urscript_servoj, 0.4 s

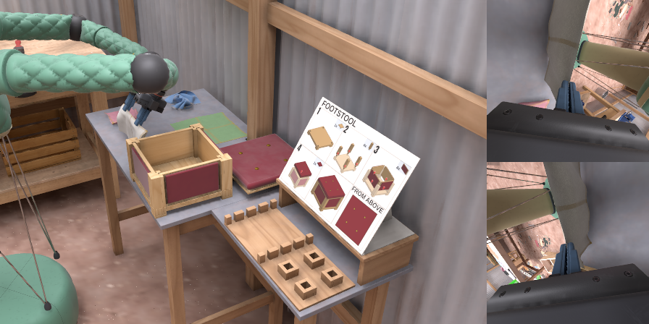R joints 97 40 -117 109 119 -82 -30, 602 -155 131, -57 1 -82, 82 -1 -57, 2. L joints 74 27 -88 103 -72 97 166, 604 -17 132, -57 0 -82, -82 2 57, 2. Torso joints 724. Base. Camera 43 -1941 1103, 42 74 -53, 87 -49 1
servoj([1.6873, 0.7043, -2.0411, 1.9033, 2.0813, -1.4329, -0.5241]) # right
rq_move(251) # right
servoj([1.2906, 0.4747, -1.5317, 1.7906, -1.2597, 1.6883, 2.8898]) # left
rq_move(251) # left
set_torso([0.724])
set_base([0.000, 0.000, 0.0000])

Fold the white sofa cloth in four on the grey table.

servoj([1.6864, 0.7040, -2.0412, 1.9014, 2.0864, -1.4372, -0.5257]) # right
rq_move(255) # right
servoj([1.2957, 0.4752, -1.5383, 1.7899, -1.2485, 1.6832, 2.8873]) # left
rq_move(252) # left
set_base([0.000, 0.000, -0.0005])
